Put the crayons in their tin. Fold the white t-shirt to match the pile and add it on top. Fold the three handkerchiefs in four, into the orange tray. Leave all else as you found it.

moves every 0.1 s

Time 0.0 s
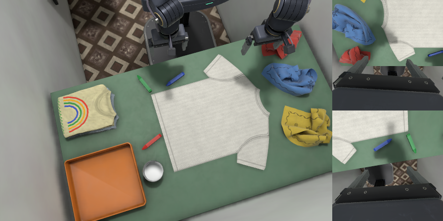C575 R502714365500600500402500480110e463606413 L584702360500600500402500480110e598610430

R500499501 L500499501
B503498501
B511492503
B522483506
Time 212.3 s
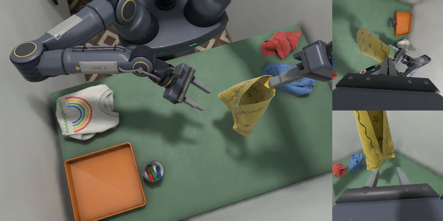C575 R532684306581547466461500408050e406660329 L563638303443582493419443490002e579612380

hold
hold
hold
hold
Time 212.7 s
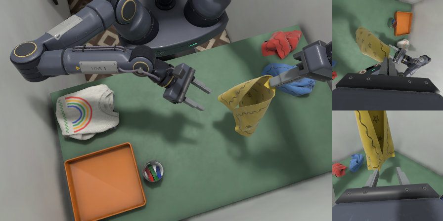C575 R532684306581547466461500408050e406660329 L563638303443582493419443490002e579612380

hold
hold
R503497499500500500496
R506494498
R510491496
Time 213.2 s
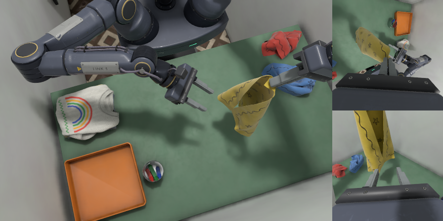C575 R534682305581547466461500408050e407659328 L563638303443582493419443490002e579612380

R512489495
R514488494
R514487494500500500496
R514487494
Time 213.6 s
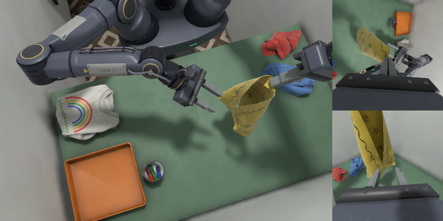C575 R540677302581547466461500408042e413656325 L563638303443582493419443490002e579612380

R514488494500500500496
R513489493
R513490493500500500496
R515493494499500499500
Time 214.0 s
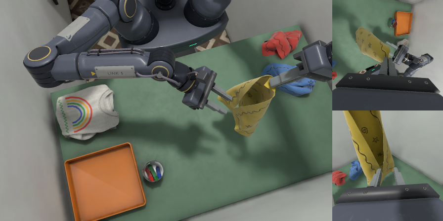C575 R546673299581547466461500408034e420654322 L563638303443582493419443490002e579612380

R517497494499500499496
R517500493e517505490
R517501493500500499500e517507490
R517501493e516506491
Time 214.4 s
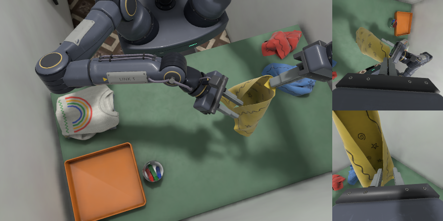C575 R554673295582546466461500408030e427655318 L563638303443582493419443490002e579612380

R515502495499500499500
R511506497499500498500
R507511499499500497500
R503515500498500496500
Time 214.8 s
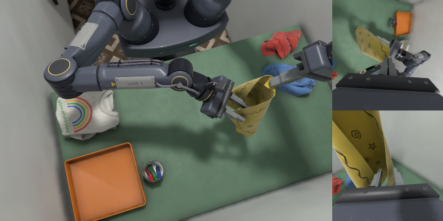C575 R559677294583543465461500408030e432658315 L563638303443582493419443490002e579612380

R500518501498500496500
R499519502498500496500
R500519503498500495500
R500519503498500495500
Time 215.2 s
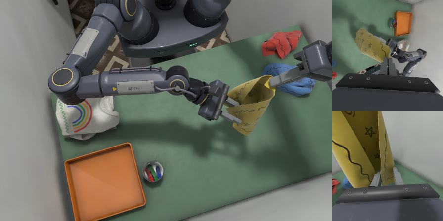C575 R559686294586536464461500408030e430668314 L563638303443582493419443490002e579612380

R499518503498500495500
R499514502498500496500
R500509502
R500504502
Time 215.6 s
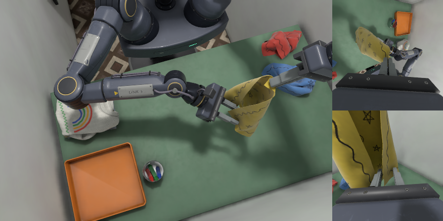C575 R559691295588531464462500408030e429680313 L563638303443582493419443490002e579612380

hold
hold
hold
hold
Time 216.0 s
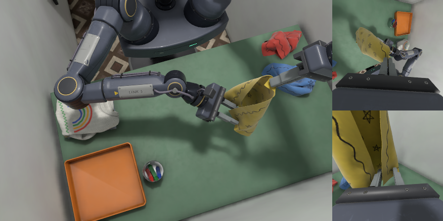C575 R558692295588531463461500408030e429680313 L563638303443582493419443490002e579612380

hold
R500500501
hold
hold
hold
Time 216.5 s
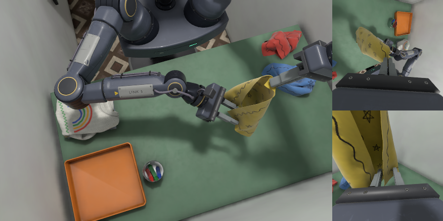C575 R559692295588531463461500408030e429680313 L563638303443582493419443490002e579612380

hold
hold
hold
hold
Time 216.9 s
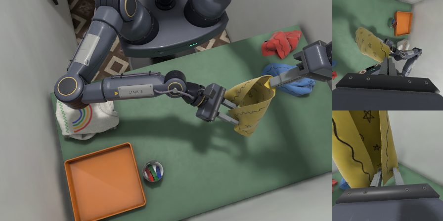C575 R559692295588531463461500408030e429680313 L563638303443582493419443490002e579612380

hold
hold
R500499501500500499493
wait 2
R499499501499500500504
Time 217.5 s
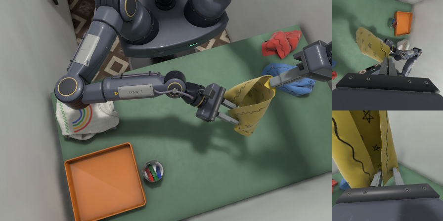C575 R559692295588531464461501408023e429681313 L563638303443582493419443490002e579612380

R499499501500500500493
hold
hold
hold
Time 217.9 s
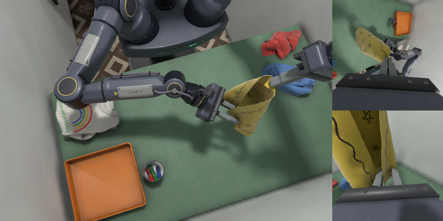C575 R558692295588531464461501408016e429681313 L563638303443582493419443490002e579612380

R500499501499500500494
hold
R500500501500500500497
hold
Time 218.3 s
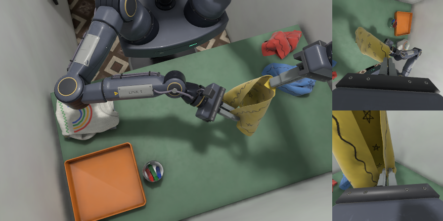C575 R558692295588531463461500408005e429681313 L563638303443582493419443490002e579612380

R500499501500500500497
hold
hold
hold
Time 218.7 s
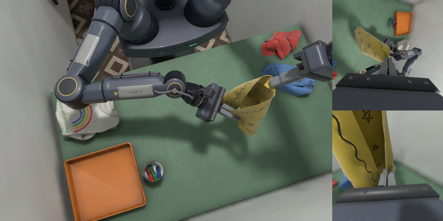C575 R558692295588531463461500408002e429681313 L563638303443582493419443490002e579612380

hold
R500500502500500500504
hold
R500499501
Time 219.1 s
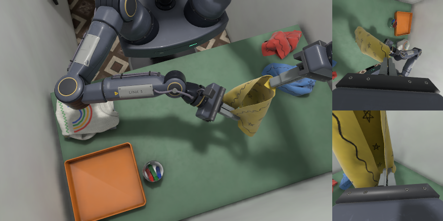C575 R559692295588531463461500408002e429681313 L563638303443582493419443490002e579612380

hold
hold
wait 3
R498499501500499502500 L501501503499501499500
R496499501501498503500 L501503504499503497500
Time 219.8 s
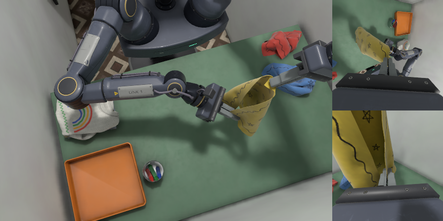C575 R558692295588532464462500408002e429679313 L563638303443582493418443490002e579612381

R494498502501497506500 L502506505499506494500
R491498502502496508500 L504510505499508491500
R489497503503494510500 L505513507498509489500
R488497502503494511500e497456512 L505514508498510488500
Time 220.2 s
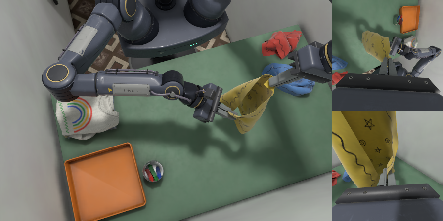C575 R555691295586543471468499405002e426662316 L565643305453588498412453501002e578611381

R488495502502494511500e498470510 L506513508498511488500
R489496502503493510500 L506514507499511488500
R489496503503493511500 L506515508499511488500
R488497504503493511500 L505514508498511488500
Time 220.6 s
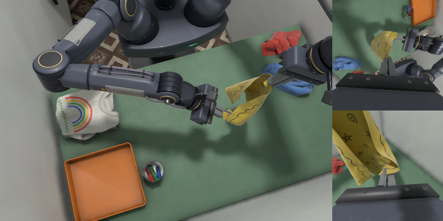C575 R550690295580557480477498403002e425654319 L568649308470595502406470517002e575609383

R489496504503493511500 L506513508498511488500
R489497503503493511500 L506513508498511488500
R489496503502494511500 L505514507498511489500
R489495503502494511500 L505512507498512491500
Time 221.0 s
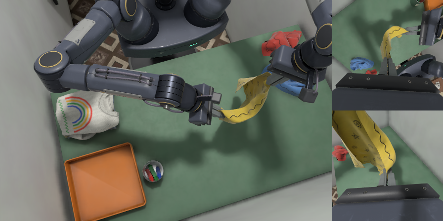C575 R544688296571570491488499401002e427654319 L570656311488599503407488534002e573607387

R491494504501494511500 L505510507498513493500
R492494504500494511500 L504509505499515496500
R492493503499495511500 L503507504499515498500
R493492504499495510500 L503507504499515499500
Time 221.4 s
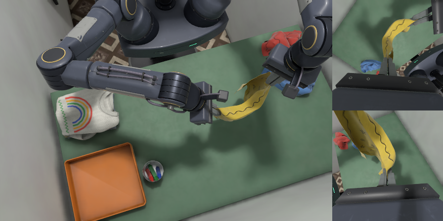C575 R540685297558581497497498400002e431649319 L572660313496600503416495554002e574606390

R493492504499495510500 L503507505499516499500
R493492504499495511500 L503507505499517500500
R493492504499495511500 L504506504499516500500
R493492504499495510500e515493499 L504506504499516499500
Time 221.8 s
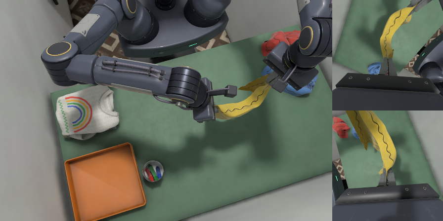C575 R537682299545589500505497400002e437644320 L574663314497600502432496573002e576605392

R493492504499495511500 L503507504500516499500
R493492504499494511500 L503507504500516500500
R493492504499494511500 L503507504499516500500
R492492504499495510500 L502507504499516499500
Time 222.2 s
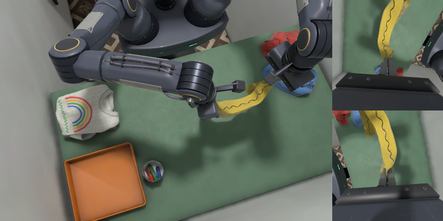C575 R535679300532595501513497401002e443640320 L575666315498600502449497586002e577605393

R492492505499495511500 L503506504499516499500
R493492504498495511500 L503506504499516500500
R493492504498495511500 L503507504499516500500
R492492504499495510500 L503507504499516499500
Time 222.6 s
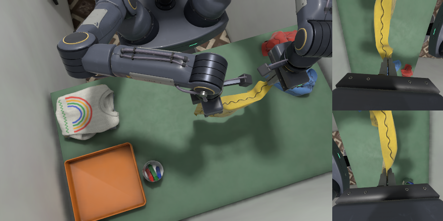C575 R531676301514599501523498403002e450636322 L576670317499600501475499597002e579605394

R493492504499495509500 L503506504500515499500
R494493504499496509500 L502505503500513500500
R496495503499497507500e510492505 L501503503499509500500
R497497502500498504500e506492505 L501502503499506500500
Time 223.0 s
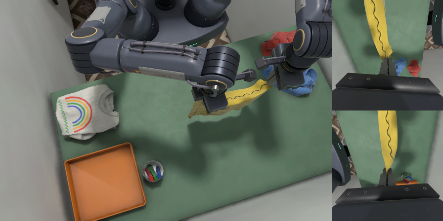C575 R529673302501600500528500404002e455633323 L577673318500600500494500600002e580605396

hold
hold
hold
hold
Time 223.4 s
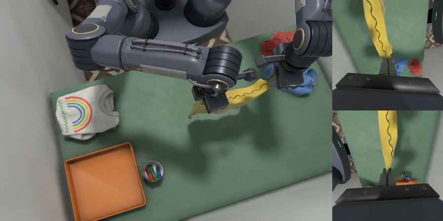C575 R528673303500600501529501404002e455632324 L578673318500600500496500600002e580605396

hold
L499499501
hold
hold
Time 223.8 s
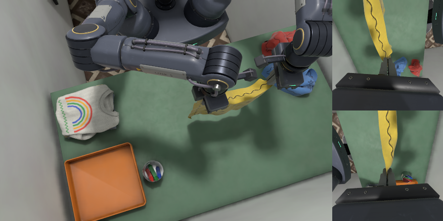C575 R528673303500600501529501404002e455632324 L578673318500600500496500600002e580605396

L499499501
hold
hold
hold
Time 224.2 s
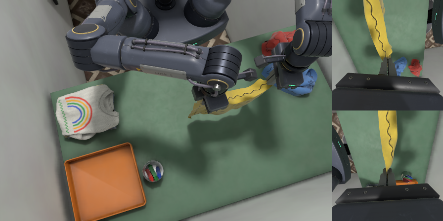C575 R528673303500600501529501404002e455632324 L577673318500600500496500600002e580605396

hold
hold
R500503501 L500503500500501500500
R500508500 L500508500
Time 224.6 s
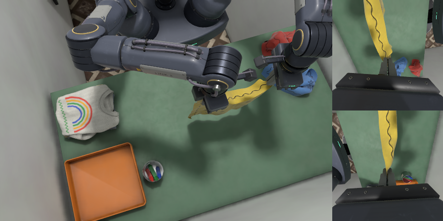C575 R528674303500600500529500404002e455632324 L578674318500600500497500600002e580605396

R500515498 L500515499500502500500e497501494
R500521497 L500521498500503500500
R502525494 L501524494500504500500
R503525490 L504525490500504499500
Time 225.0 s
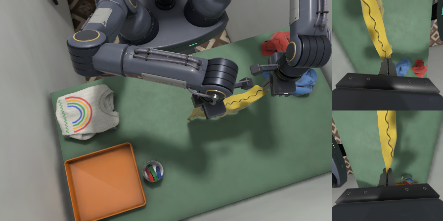C575 R529684300500600501529501404002e455635322 L578683315500600501502499600002e580606392

R504523485 L505523485499504500500
R505521482 L505522481499504500500
R506520480e510517491 L505520480500504500500
R506519479e511517491 L506519479500504500500
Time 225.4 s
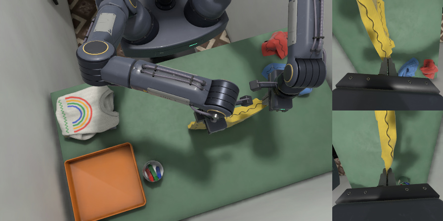C575 R532693292500600501529501404002e458641318 L581693307500600501508499600002e581611383

R506520479e512516492 L507520479500504500500
R506520479e512515493 L506520479499504500500
R506520480e513516494 L506520480499504500500
R506520482e513516494 L505520481499504499500
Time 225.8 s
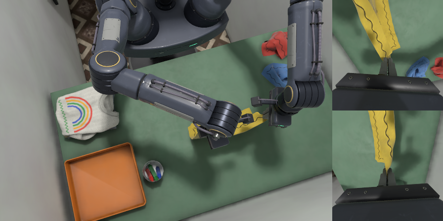C575 R535703282500600501529501404002e463648315 L584703297500600501514499599002e582618373

R505522483e512517494 L505522483500504499500
R504523484 L505523484500504500500
R503522486 L504522486499504500500
R503520488 L503520488499504500500
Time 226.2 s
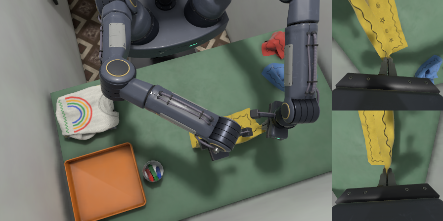C575 R537713275500600501529501404002e468655313 L586713290500600501520499598002e583626364

R503515492 L502515492
R502508496 L501509496500502500500
R500503499 L500503499
hold
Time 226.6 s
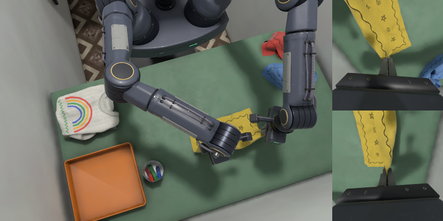C575 R538717273500600501529501404002e470657313 L587717288500600501523499597002e583630361

hold
hold
hold
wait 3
R499501499498500500500 L500501499
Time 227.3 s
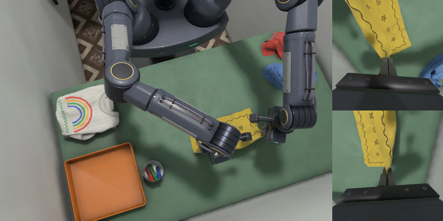C575 R538717273500600501529501404002e470657313 L587717288500600501523499597002e583630361

R498504497497500499500 L501504497500501500500
R497507494495500498500 L503507496500503500500
R496510492493500498500 L503510495499504500500
R494511495491500498500 L502512499499504500500
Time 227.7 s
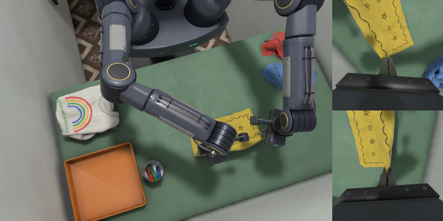C575 R537720270502600493529493405002e467657312 L588720286500600500526500597002e584633359

R494512501489500497500 L500511504500504500500
R493511508488500496500e476496500 L498510510500505500500
R493510512487499496500e476495501 L496510514500506500500
R494510514487499496500 L495510516500505500500
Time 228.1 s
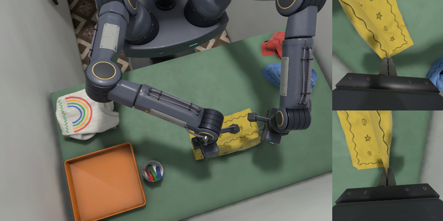C575 R534725272507597475529474408002e457655312 L587725289500600500533500594002e585632360

R494511516488500496500 L495511517500505500500
R494511516488500496500 L495512518500504500500
R494511516487500496500 L496511517500504500500
R495513516487500496500 L496512517500504500500
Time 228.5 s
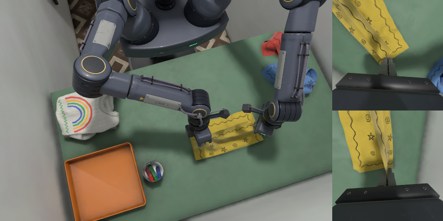C575 R531730279513589457526455415002e451650314 L585730296500600500540500592002e586630363

R495514515488500496500e498502500 L495513516500503500500
R496515514488500497500e500508497 L495515515500503500500
R496515512488500497500 L496515514500503500500
R497514511489500497500 L496515513500503500500
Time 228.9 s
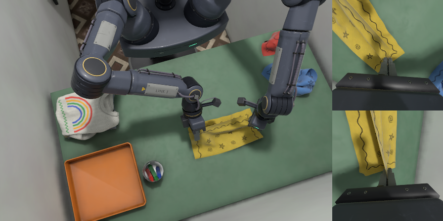C575 R530736284517581443524441423002e451653313 L583736302500600500544500590002e587629364

R497514511490500497500 L496513512500503499500
R498509508493500497500 L498509509
R498505505496500498500 L498505506500501500500
R498502502 L499502503
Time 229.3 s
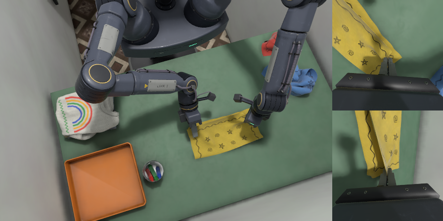C575 R528742288521571433521430432002e452657312 L582742306500600500547499588002e587629364

R499501501499500500500
hold
hold
R500500502 L500501502
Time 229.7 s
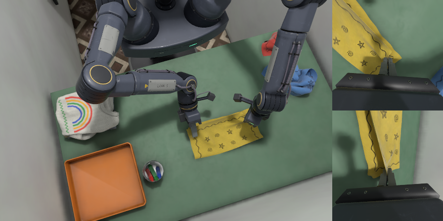C575 R528742288521571433521429432002e452658312 L582742307500600500547499588002e587630364

R500501502 L500502502
R499502502 L500504502
R499503503 L499506503
R499505504 L499508504
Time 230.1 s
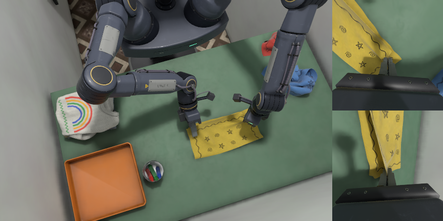C575 R528743289521571433521430432002e453659311 L582744307500600501547499588002e587630363

R499505504 L499507503
R499503503 L500506503
R499501502 L500503502
hold
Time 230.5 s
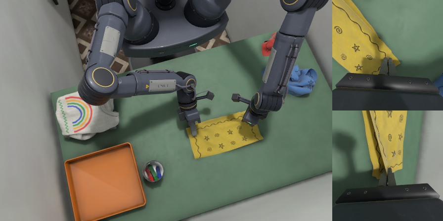C575 R528745290521571433521429432002e453660311 L582747308500600500547499588002e587631362

R500500501 L499500501
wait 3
R499499501500500500512 L500500501500500500528
hold
hold
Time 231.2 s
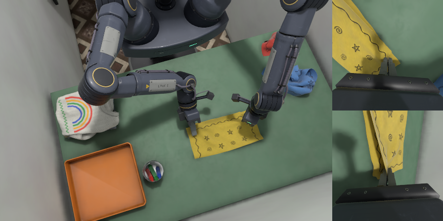C575 R528745290521571433521430432002e453660311 L582747308500600500547499588004e587631362

R500499500
hold
hold
hold
hold
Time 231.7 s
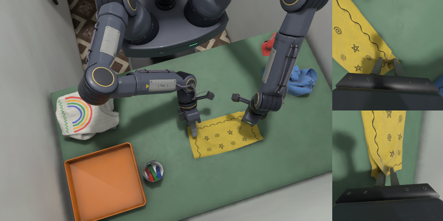C575 R528745290521571432521429433013e453660311 L582747308500600501547499588030e587632362

R496501502 L500494501
R492499503 L500488501
R486495504502501501500 L501481502500497500500
R483491505503502501500 L503476505500494500500
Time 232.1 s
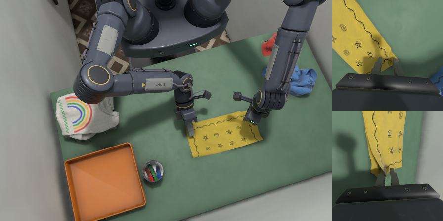C575 R524743290520572434521431431014e451658312 L582741309500600500544499590030e587629364

R483487507504504501500 L506472507500490500500
R484485508506505501500 L508472509500486500500
R487484506508507501500 L509473510500484500500
R491485506509509501500 L510476512500484500500
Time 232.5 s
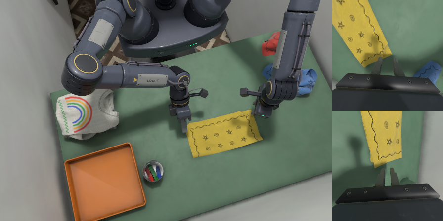C575 R517737293513579440515438423014e445650315 L586729313500600500524500597030e587621372

R497486504509510500500e499491504 L510481512500485500500
R502486503509512499500e502495502 L509485512500486500500
R504485502510514499500 L509486513500485500500
R505485503510514499500 L510487513500486500500
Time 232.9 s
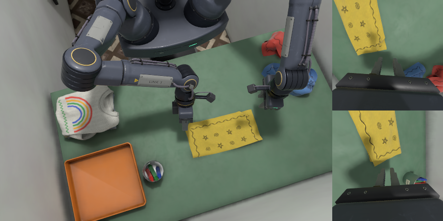C575 R518731294503587451499451413014e446646317 L590723318500600500502500600030e587616379

R504487502510514499500 L509487513500486500500
R505487502510513498500 L509487513501486500500
R505486502510514498500 L509487512500486500500
R504486502509514499500 L508487512500486500500
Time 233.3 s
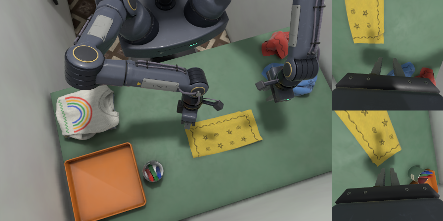C575 R520725295496593465479465409014e448644317 L594717323500600500480500598030e587612385

R505486503510514499500 L509487513500486500500
R505487503510513498500e505504497 L509487513500487500500
R504488502509512498500e504505497 L508488512500487500500
R503489502508511499500e505504498 L506490510500489500500
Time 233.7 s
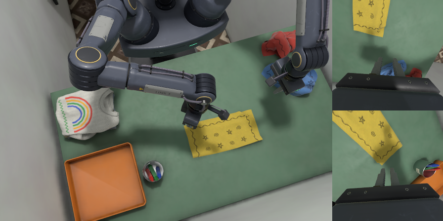C575 R522720296493598480460478411014e451645317 L598712328500600500461500592030e586609392

R503492502506508499500 L505493508501492500500
R502494501503505499500 L503495506501495500500
R500497500501503500500 L501497502500497499500
L500498501
